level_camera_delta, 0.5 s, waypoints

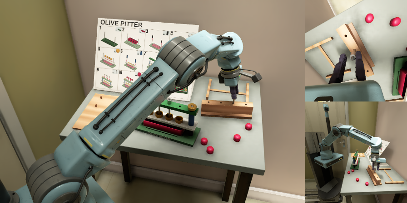R 280 642 844, 23 97 -11, -43 0 -90, 24. Base. Camera 736, -2 62 79, 100 3 0

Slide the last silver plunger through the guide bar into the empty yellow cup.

R500503501500499500486 B500500500
